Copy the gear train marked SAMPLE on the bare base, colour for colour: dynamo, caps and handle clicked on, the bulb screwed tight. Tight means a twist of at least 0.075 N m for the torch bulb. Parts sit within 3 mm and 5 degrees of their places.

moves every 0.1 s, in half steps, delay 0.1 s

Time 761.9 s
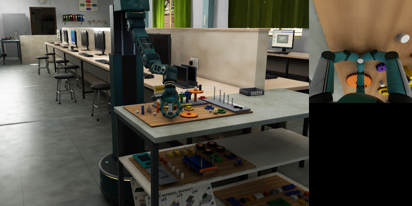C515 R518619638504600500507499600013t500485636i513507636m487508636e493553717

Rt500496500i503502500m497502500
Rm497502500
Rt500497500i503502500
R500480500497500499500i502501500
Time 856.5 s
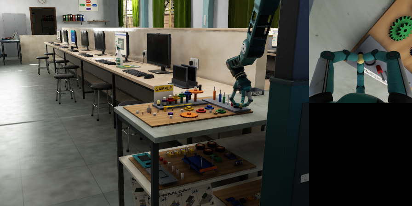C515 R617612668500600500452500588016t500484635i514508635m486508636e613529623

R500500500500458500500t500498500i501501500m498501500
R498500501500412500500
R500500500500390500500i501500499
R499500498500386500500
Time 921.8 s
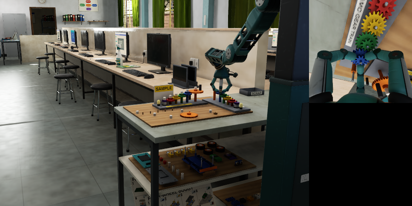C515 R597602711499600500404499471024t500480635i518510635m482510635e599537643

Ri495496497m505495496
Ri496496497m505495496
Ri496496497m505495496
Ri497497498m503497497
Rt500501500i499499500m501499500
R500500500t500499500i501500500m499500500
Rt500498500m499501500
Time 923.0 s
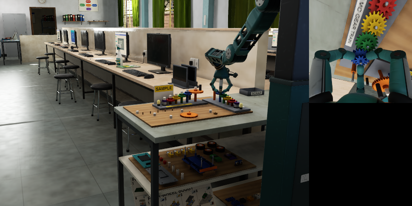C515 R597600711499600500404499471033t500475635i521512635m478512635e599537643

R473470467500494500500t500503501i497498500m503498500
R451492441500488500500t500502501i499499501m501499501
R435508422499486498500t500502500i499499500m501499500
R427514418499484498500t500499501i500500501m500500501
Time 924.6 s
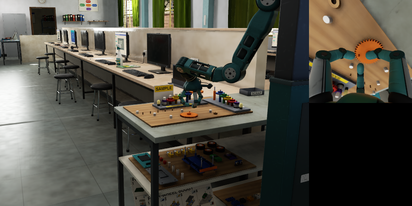C515 R545610651500600501423501436030t500477636i520511637m480512637e587555604

R484518481
hold
hold
hold
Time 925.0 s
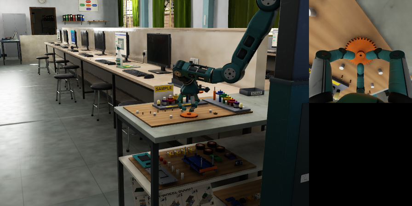C515 R543612649500600500424500435030t500477636i520511637m480512637e586555603

hold
R500516500
R499530498t500503500i497499500m503498500
R499532498t500505500i496497500m505497500
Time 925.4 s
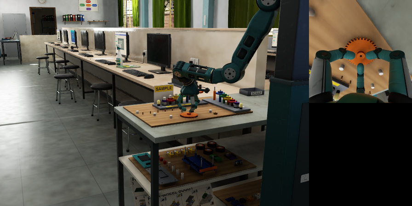C515 R543615649500600500424500435029t500477636i519511637m480511637e586555603

R500520500
R500510500t500504500i496497500m505497500
Rt500503500
Rt500501500i499500500m501500500
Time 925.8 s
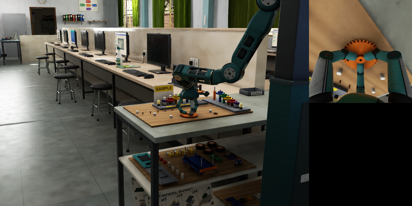C515 R543618649500600500424500435019t500482636i515509637m485509637e586555603

Rt500501498i497498497m503498497
Rt500503497i493496495m507496495
R503498501t500505496i491495493m510494493
R504480502i492495495m509495495
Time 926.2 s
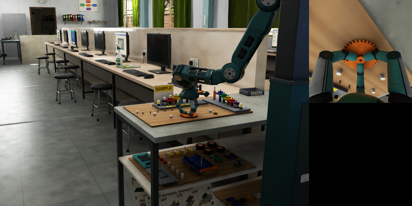C515 R543618649500600500424500435017t500483635i514508635m486508635e586555603

R507460512500498500500
R521450534500492500500
R538450559500486500500
R549454578500480500500
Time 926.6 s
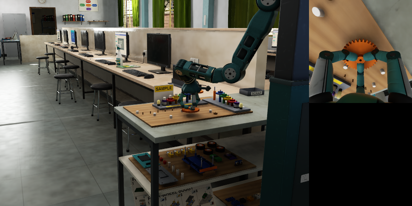C515 R547609655500600500428500431016t500483635i514508635m486508636e588555605

R553460585500478500500
R555462588502478499500
R555464588502480499500
R555466588502480499500
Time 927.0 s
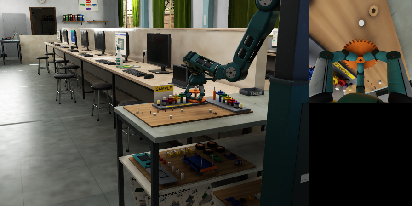C515 R558601673500600500439500421016t500483635i514508635m486508636e592554611

R555468588500478500500
R555470588502478499500
R555472588502478499500
R555474588502478499500
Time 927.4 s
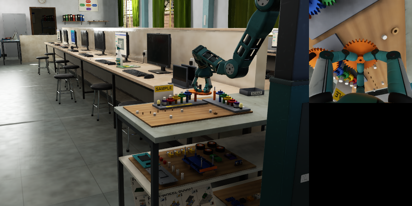C515 R570595691500600499452500412016t500483635i514508635m486508636e594551621

R556474590501478502500
R558476589501478502500
R559478591503478501500
R556484590502478499500
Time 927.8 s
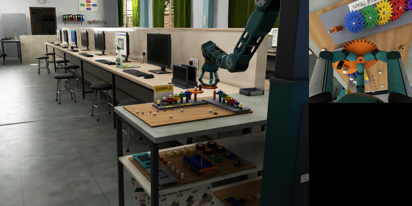C515 R582590710500600499467499406016t500483635i514508635m486508636e599545633

R554490587502480499500
R542504566501484502500
R527516542501490502500
R510514517
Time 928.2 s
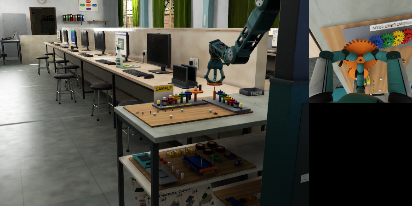C515 R591590724500600499478499402016t500483635i514508635m486508636e603538643

R500504504
R499500498502500499500
hold
R500502500
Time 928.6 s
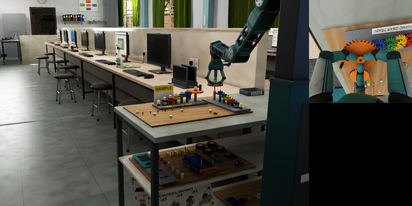C515 R591591724500600500479500402016t500483635i514508635m486508636e603538643

R498506501499500503500
R496508500496500505500
R497510499
R500510500
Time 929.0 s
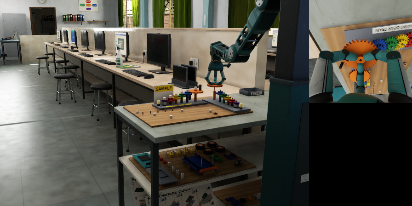C515 R591593724498600498479498402016t500483635i514508635m486508636e603537644

R500512500
R500512500
R500512500
R500512500
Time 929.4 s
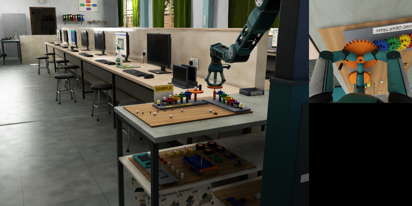C515 R591595724498600498479498402016t500483635i514508635m486508636e603537644

R500512500
R500510500
R500510500
R500510500
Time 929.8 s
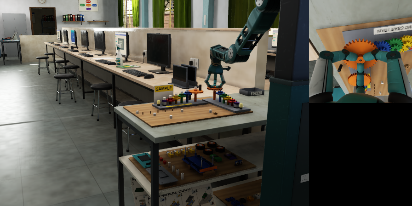C515 R591598725498600498479498402016t500483635i514508635m486508636e603537644

R500512500t500504499i492495495m508495494
R500512500
R500510500
R500506500
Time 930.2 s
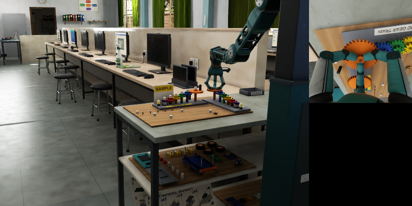C515 R591600725498600498479498402016t500483636i514508635m486508636e603537644

hold
hold
Rt500502499i496497497m504497497
Rt500499500i499500500m501500500
R500502500i501500500m499500500
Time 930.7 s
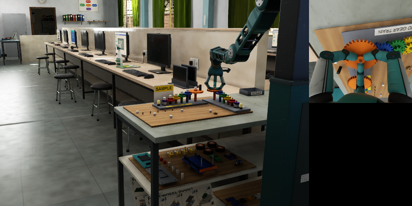C515 R591600725498600498479498402016t500483635i514508635m486508636e603536644

Rt500498500i501501500m499501500
Rt500497500i502501500m498501500
R500498500t500497500i503501500m498501500
R499478498t500496501i504502500m497502500
R499460494500502500500t500500501i501500500m499501500
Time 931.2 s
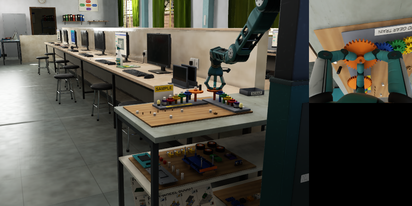C515 R591599724498600498479498402023t500480635i517510636m484509636e603537644

R495460475499512498500
R488476453499522498500
R482494434499530498500i500500501
R479506422499534498500i500500501
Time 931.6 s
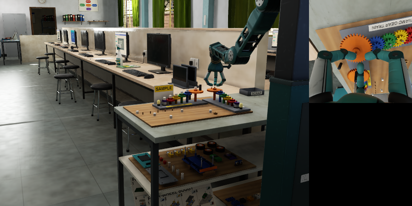C515 R589593718498600498468498405023t500480636i517510636m483510636e601542637

R476514417499536498500
R477518416499538498500
R479520417499538498500
R479522417499538498500
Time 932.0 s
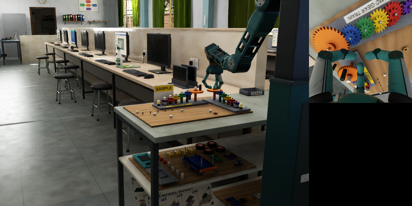C515 R585595701499600499445499417024t500480636i518510636m483510636e599550625

R477524418499536498500
R477528418499536498500
R477530418499538498500
R477534416500538500500
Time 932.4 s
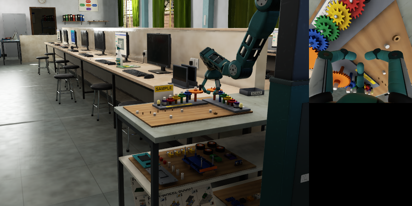C515 R580601684500600500425500434024t500480636i518510636m483510636e599555615

R479538417500536500500
R481542421499534498500
R484544442497526499500
R490544464498516501500
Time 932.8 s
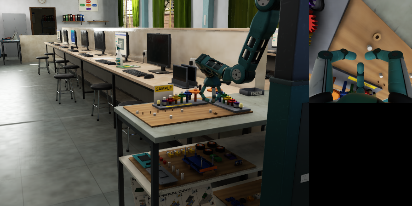C515 R575609668500600501411501455024t500480636i518510636m483510636e599558607

R495530484498508501500
hold
hold
hold
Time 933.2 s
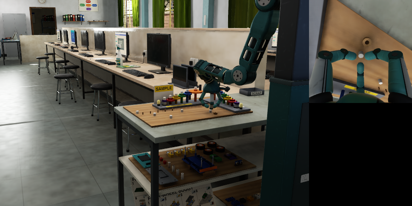C515 R574614664500600500408500460024t500480636i518510636m483510636e599558606

R499516498
R499530498t500502500i498499500m502499500
R499530498t500505500i496498500m507496500
R500520500i496498500m504498500
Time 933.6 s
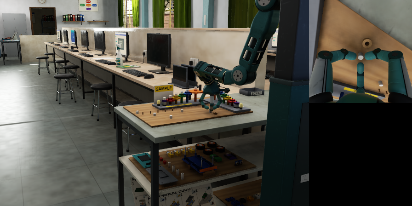C515 R574617664500600500408500460022t500481636i517510636m483510636e599558606

Rt500504500i496497500m504498500
R500504500t500504500i496497500m504498500
Ri496497500
R500496500t500501499i497498498m502499498
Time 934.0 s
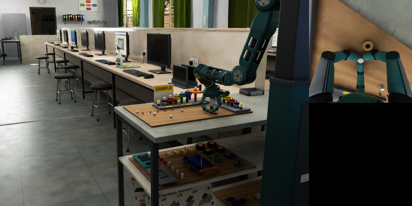C515 R574619664500600500408500460012t500486636i513507637m488507637e599558606

R502480503500498500500t500505496i492495493m507496494
R507462512500494500500t500508493i487492488m512493489
R523452535500482500500t500506495i490494492m509495493
R541450557500470500500
